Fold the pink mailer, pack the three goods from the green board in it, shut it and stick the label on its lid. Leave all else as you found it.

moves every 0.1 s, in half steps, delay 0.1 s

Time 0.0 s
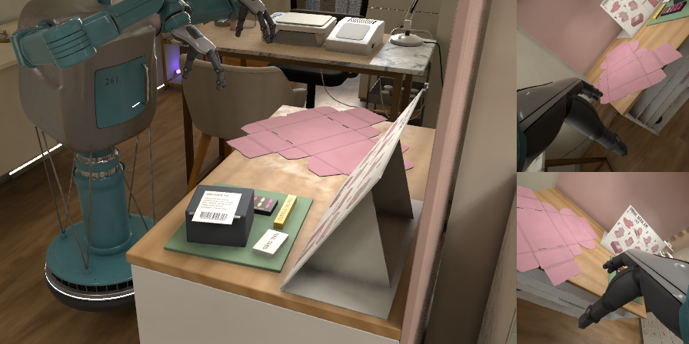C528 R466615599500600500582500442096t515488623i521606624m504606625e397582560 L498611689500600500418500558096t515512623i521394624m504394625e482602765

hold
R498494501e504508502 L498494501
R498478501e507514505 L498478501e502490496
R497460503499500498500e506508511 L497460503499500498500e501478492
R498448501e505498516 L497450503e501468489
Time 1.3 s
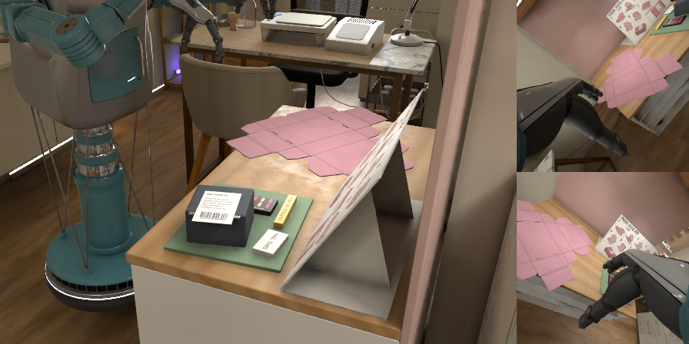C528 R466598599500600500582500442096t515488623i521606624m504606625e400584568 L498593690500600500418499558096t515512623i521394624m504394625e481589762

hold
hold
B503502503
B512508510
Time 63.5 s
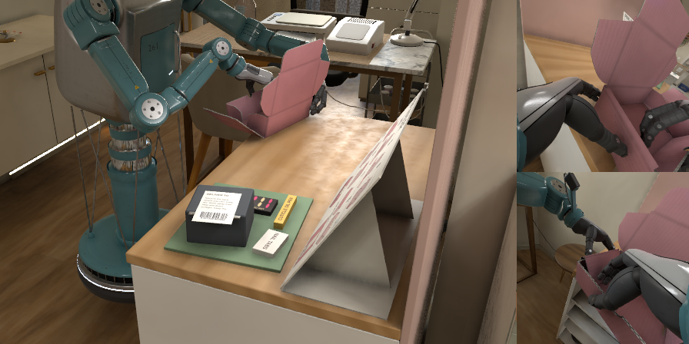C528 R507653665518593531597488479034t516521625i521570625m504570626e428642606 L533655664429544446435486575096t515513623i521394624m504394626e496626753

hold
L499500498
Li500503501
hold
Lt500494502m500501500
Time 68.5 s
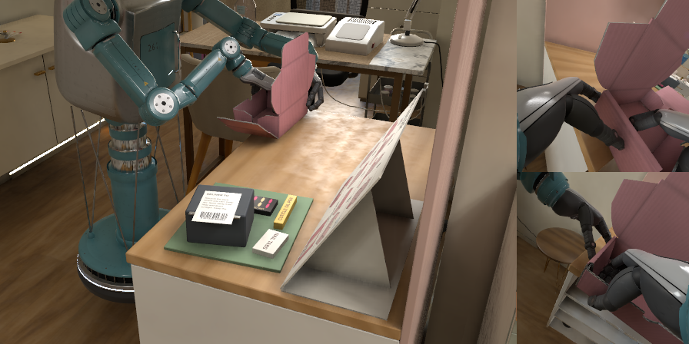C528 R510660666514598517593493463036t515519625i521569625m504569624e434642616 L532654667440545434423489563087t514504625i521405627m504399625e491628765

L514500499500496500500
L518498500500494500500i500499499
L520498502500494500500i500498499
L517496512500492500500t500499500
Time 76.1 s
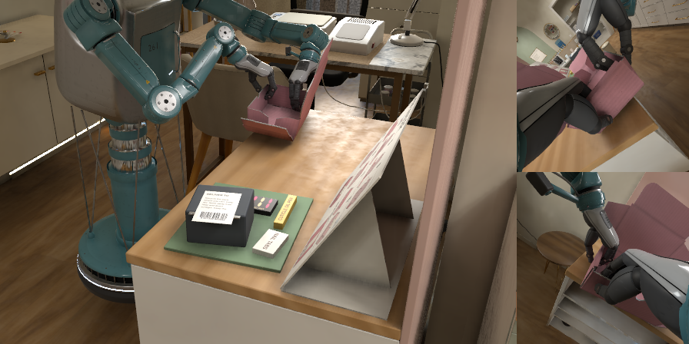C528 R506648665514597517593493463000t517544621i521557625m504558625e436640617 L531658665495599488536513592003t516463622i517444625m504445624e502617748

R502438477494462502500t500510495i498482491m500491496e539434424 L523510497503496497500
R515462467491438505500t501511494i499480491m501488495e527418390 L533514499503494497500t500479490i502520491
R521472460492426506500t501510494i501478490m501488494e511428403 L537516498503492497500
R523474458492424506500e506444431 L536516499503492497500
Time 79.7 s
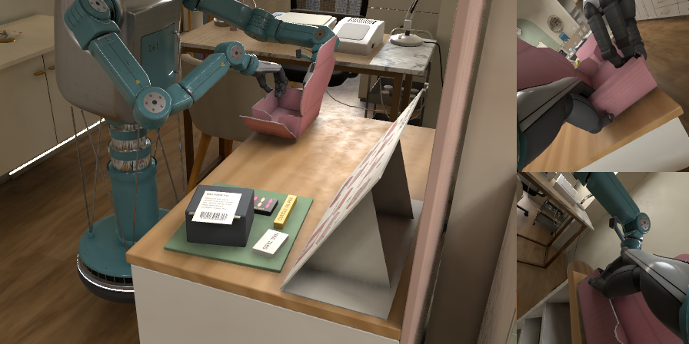C528 R516649664533594510581466548000t533547620i521549623m505549622e432636599 L541659662497599489530512595004t520462622i522444625m504443624e503614739

R496506501503512500500
Rt485506499
Lt507474487i498513495m500511496
R500502500500500500500
hold
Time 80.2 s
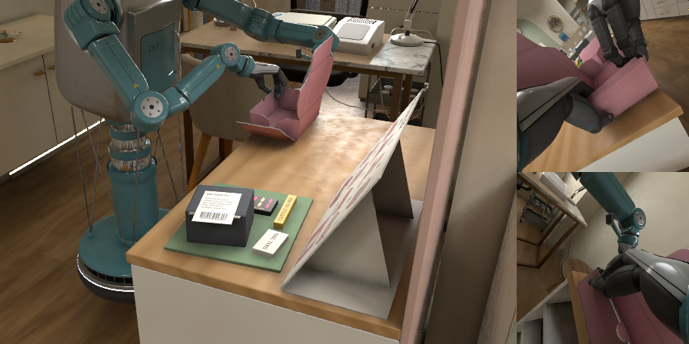C528 R515650664535593510584465542000t533547621i521550624m505549622e429639602 L541659662497599489530512595004t521462622i522444625m503442625e503614739

hold
R498500501499514506500t491504499i500495498
R496500501499526508500t497501500i500499500
R494498502500532510500t500499500i500501500m500501500
R493496501500532510500t499499500m500502500
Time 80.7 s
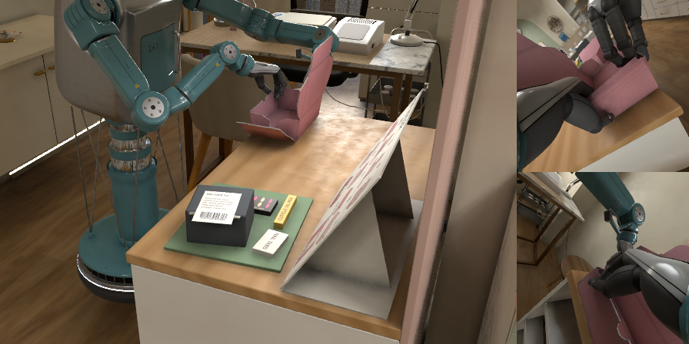C528 R514650664532595506589468532000t534546621i521551624m505549622e430641607 L541659662497599489530512595004t521462622i522444625m503442625e503614739

R494496502499532511500t499498500i500501499m500503500
R494496502499532511500t499498500i500501499m500503500
R494496502500532510500t495492501i500505499m500508501e516496536
R493494501500528510500t489486503i500511500m500513502 Lt508474486m501510495
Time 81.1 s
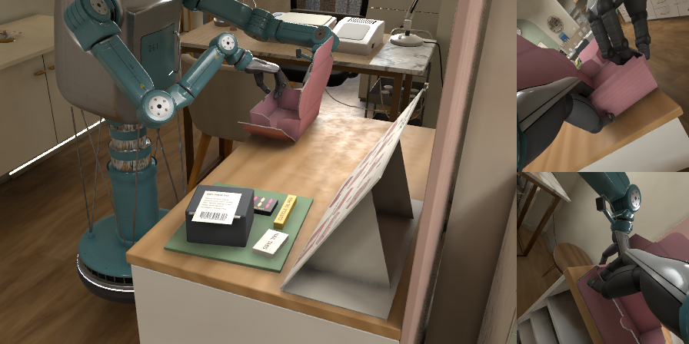C528 R513650663526597499596475512000t534544621i521555624m505552622e432642613 L541659662497599489530512595004t521462622i522444625m503442625e503614739

R494478499500512510500t487487503i500512500m500512502
R497464497503494510500t488491502i501510501
R501456494503486510500t492495501i501507501m500503501e529470482 Lt506476487m502508496
R501458494503480510500e532460466
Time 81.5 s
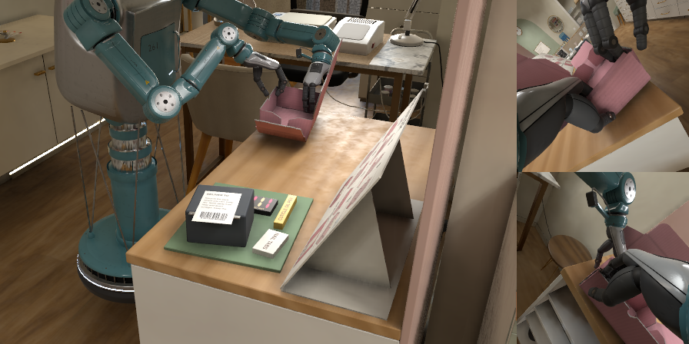C528 R512645663517598499598483504022t519530624i521569625m504565625e438638615 L541659662497599489530512595002t524461622i522443626m503444624e503614739

R507470496499462508500t498498500e527460460
R514484501496440508500t498499500i500501500m500501500 Lt504476488m501509495
R518492503495430509500i500497500 Lt503476488i497518493m500511495
R518492503495428509500i500495500
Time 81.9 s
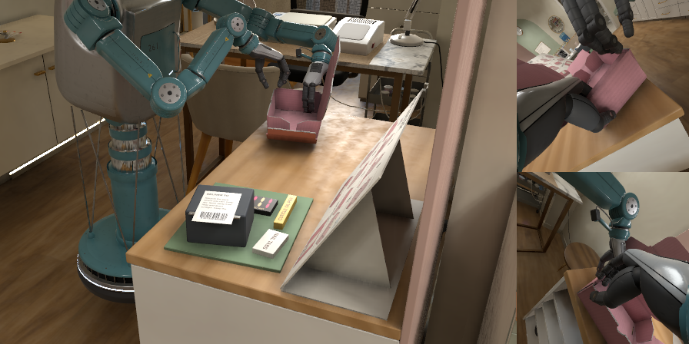C528 R513639663510599502593490536026t516528624i521571625m504566625e443629607 L541659662497599488530512595001t526460621i522442626m504445624e503614739

R518492503495426507500
R517492505495426507500 Lt502476489i500520492m502508497
R518492506495428507500
R515492506495432507500 Li498518492
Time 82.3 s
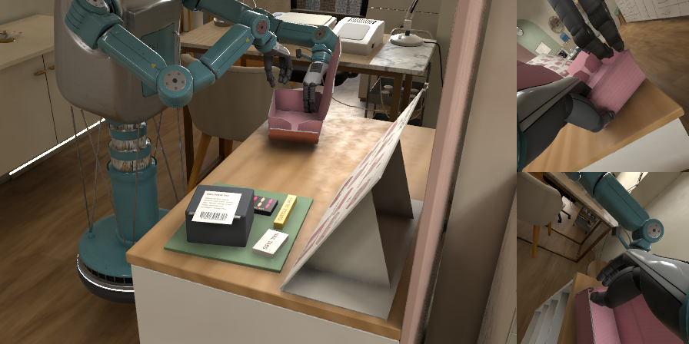C528 R517638663503600501561497579024t515527624i521566625m504566625e450619607 L541659662497599488530513595001t526459622i525442626m503445624e503614739

R509494505498456504500 Lt500476488i493514494m501509495
hold
Li497517493m501510494
Lt500477489i498519493
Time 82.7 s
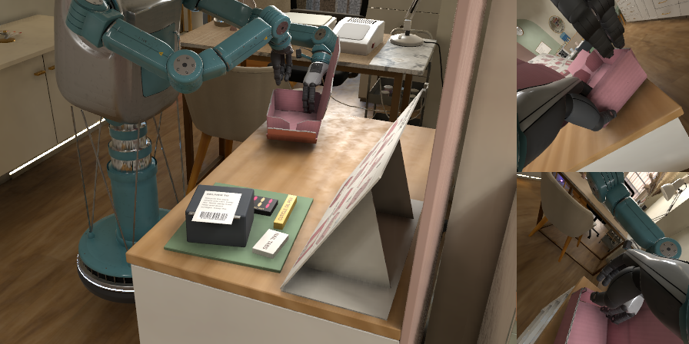C528 R519636664500600501538499592024t515527624i521566625m504566625e454614610 L541659662497599488530512595001t527459622i522442626m504445625e503614739

hold
hold
hold
R502500499498500501500t500505500i500496500m500495500 L500500500503502500500t498482492i497515494m500509496
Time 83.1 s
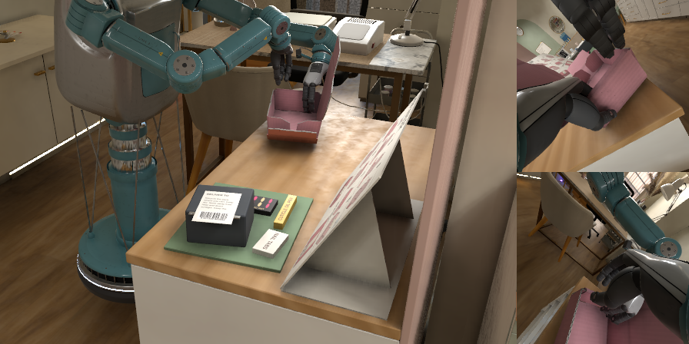C528 R519637664500600500539499592024t515527624i521566625m504566625e454614610 L541659662497599488530513595001t527459622i523442627m504445625e503614739

R503502497 L503500500503506500500t497486495i498513495m500507497
R506500498t500505500i500495500m500495500 L504502499501510502500t496489496m500506497
R506500498t500505500i500495500m500495500 L505502496503512500500t496491497i499512496
R504500499t500505500i500495500m500495500 L505502496502512499500t496493497i498511496m500505498
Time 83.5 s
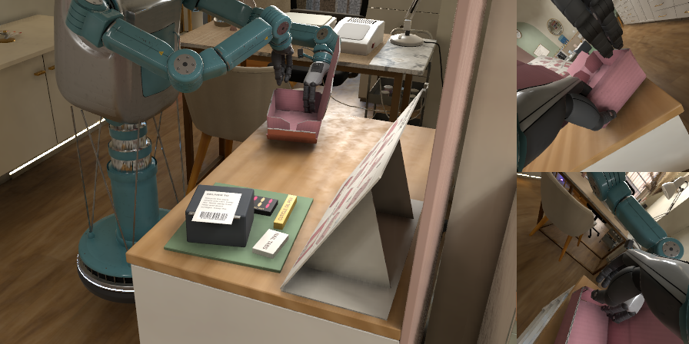C528 R519637664500600500539500592014t515532625i521562625m504561625e454614610 L542659662495599488534513593002t526460622i523442627m504445625e504613735

R504500499t500505500i500495500m500495500 L505500496502514499500t495493497i498510496
R504500499t500505500i500495500m500495500 L506500498503514500500t495494498
R503500497t500505500i500495500m500495500 L505500496503514500500t496494498i499509497m501504498
R503500497t500505500i500495500m500495500 L503500497503510500500
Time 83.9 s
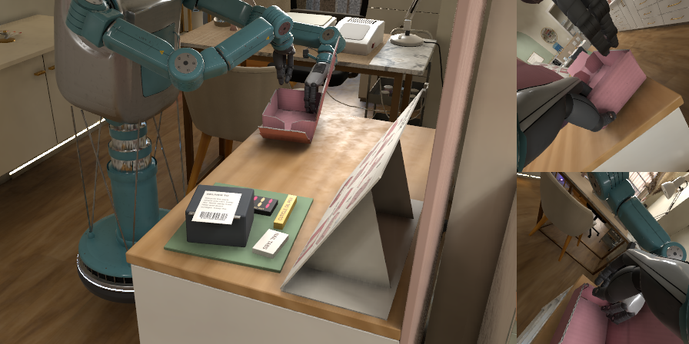C528 R520637663500600500539500592002t515538625i521556626m504555625e454613611 L543659661495599488543513589003t524461623i521442626m503445625e504609729

R506498498t500503499i500498499m500499499 L502500499503508500500t496494498
Rt500507498i499495498m500498499
Rt501511496i499493497m500497498 Li500508497
Rt501507498i499495499m500498500
